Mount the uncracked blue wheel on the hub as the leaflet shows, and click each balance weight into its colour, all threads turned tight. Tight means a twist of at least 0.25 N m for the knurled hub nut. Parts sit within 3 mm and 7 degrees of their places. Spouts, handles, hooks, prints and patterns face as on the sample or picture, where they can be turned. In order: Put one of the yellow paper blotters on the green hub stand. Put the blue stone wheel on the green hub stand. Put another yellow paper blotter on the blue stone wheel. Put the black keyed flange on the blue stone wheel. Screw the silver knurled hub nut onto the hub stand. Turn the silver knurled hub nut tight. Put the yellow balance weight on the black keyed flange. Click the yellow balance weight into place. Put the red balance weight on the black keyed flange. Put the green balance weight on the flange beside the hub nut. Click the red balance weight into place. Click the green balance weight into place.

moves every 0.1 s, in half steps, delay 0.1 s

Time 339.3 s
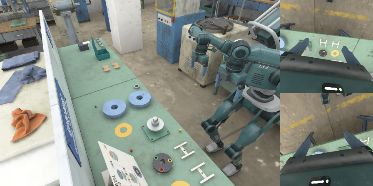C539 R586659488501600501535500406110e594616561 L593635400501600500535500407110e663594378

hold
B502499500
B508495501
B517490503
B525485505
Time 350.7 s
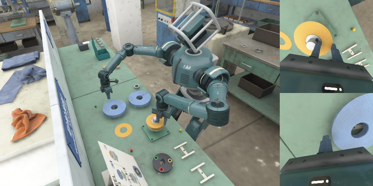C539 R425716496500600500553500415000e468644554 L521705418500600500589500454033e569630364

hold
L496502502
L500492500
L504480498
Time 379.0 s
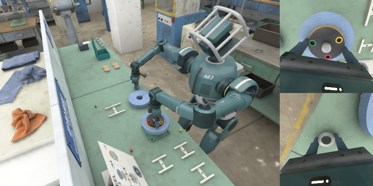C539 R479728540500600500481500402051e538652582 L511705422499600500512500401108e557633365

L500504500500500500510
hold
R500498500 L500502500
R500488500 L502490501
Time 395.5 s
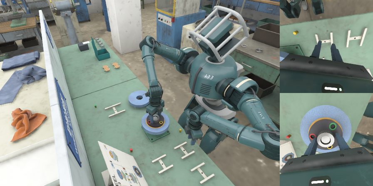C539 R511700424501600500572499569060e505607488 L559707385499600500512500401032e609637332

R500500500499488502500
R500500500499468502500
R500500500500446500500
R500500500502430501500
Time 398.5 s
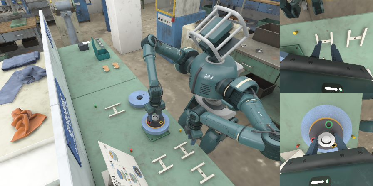C539 R510700424500600500591500541052e507604486 L558707385499600500512500401032e609637332

hold
hold
L499500502
R500490500 L499502509
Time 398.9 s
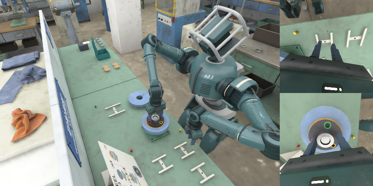C539 R511700424500600500592500539063e508604486 L559707385499600500512500401032e609637332

R499476502 L495504520
R494454506 L491508539
R485442517500500500468 L487510560e429490518
R462464543 L484514581e403490528
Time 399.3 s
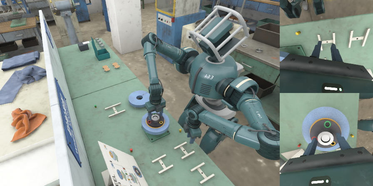C539 R511695425500600500592500539063e508602488 L557707389499600500512500401032e604637333

R444500569 L480518591e388496542
R432530581 L477524596
R435542580 L480532591
R437546577502500501500e473534563 L484540572
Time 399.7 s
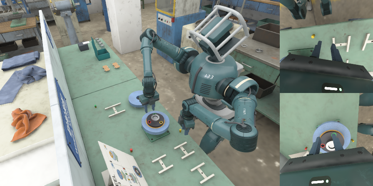C539 R501693437500600499592500539033e505601501 L554711407500600499512499401032e582636341

R438546575e467554574 L488544551
R444544569e467566578 L493538526
R452538560e474562571 L498528511
R465526542e483546551 L502514501
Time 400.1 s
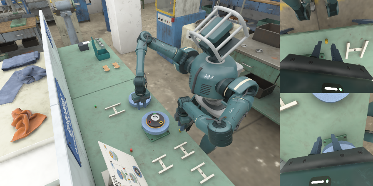C539 R489703452501600500592499539031e499611516 L551719418500600499512499401032e569642349

R477516526e491530530
R491508511e496514514
hold
hold
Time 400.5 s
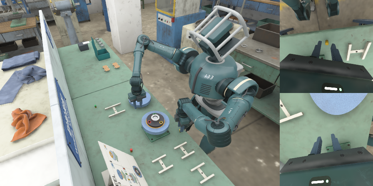C539 R484707459501600500592499539031e497619524 L551721418500600499512499401032e569643350

hold
hold
L501510498
L501518498
L501524498501500498500
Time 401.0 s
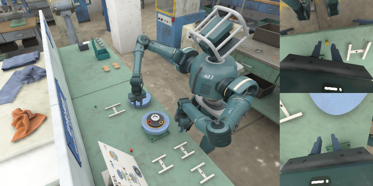C539 R484707459500600500592500539031e496618524 L551722418499600499512499401032e569643350

L500522500
L500514500
hold
hold
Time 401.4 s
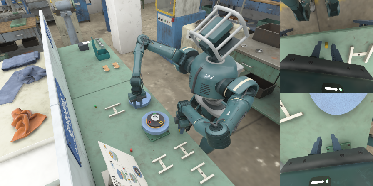C539 R484707459500600500592500539031e497618524 L551726418500600500512500401032e568646350

L501500498500500500468
hold
hold
hold
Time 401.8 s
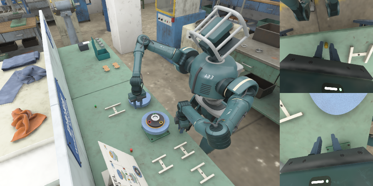C539 R484707459500600500592500539031e497618524 L552726418500600500512500401017e569646350

hold
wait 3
L500490500
L499476502500498500500
L493456500500486500500
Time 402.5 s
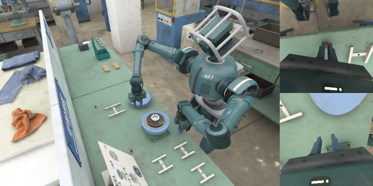C539 R484707459500600500592500539031e496618524 L552726418500600500512500401010e569646349

L487442499500470500500
L478440498500454500500e505462499
L473448498500444500500e501464505
L471456498500438500500
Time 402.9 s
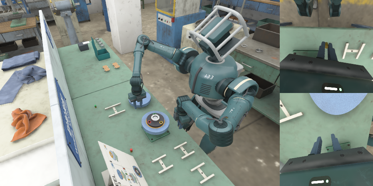C539 R484707459500600500592500539031e497619524 L548714418500600500536500407010e570638349

L471460498500436500500
L471464498502438501500
L471468498502438501500
L471470498500438500500
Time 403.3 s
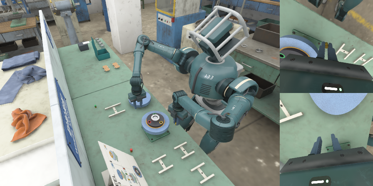C539 R484707459500600500592500539031e497619524 L542705417500600500573500432010e570634350

L471472498500438500500
L471472498500436500500
L472474497500436500500e497478510
L472476497500438500500
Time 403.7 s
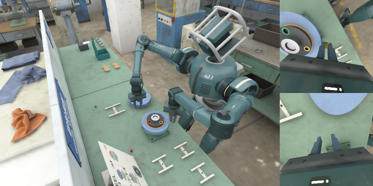C539 R484707459500600500592500539031e497619524 L536700417500600500596500472010e569630352

L471478498499438502500
L471480498499438502500
L471480498502438501500
L471482498502436501500
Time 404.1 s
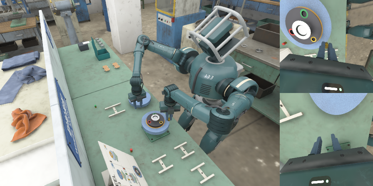C539 R484707459500600500592500539031e497619524 L530696417500600499599500511010e568628354

L471484498500436500500
L471488498500438500500e492484514
L470494496500438500500e492486514
L473506498500444500500e491494511
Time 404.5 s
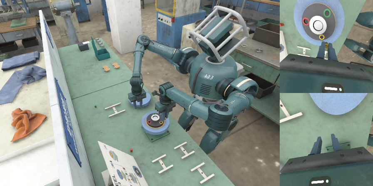C539 R484707459500600500592500539031e497619524 L524692416500600500585500553010e567625356

L478518498502454501500
L487526499499472502500
L496526500499488502500
L499516502
